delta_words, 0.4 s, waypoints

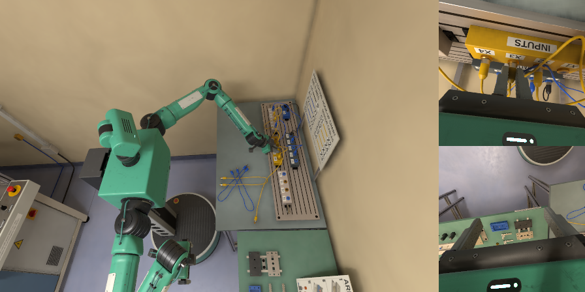R -229 926 97, 0 100 0, 0 0 100, 110. L 214 1218 751, 70 71 -1, 1 0 100, 14. Base. Camera 1298, -10 83 55, 99 12 0

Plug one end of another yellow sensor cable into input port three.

R right 0 L left 1 down 1 tipaway 0 close 14 B500500500
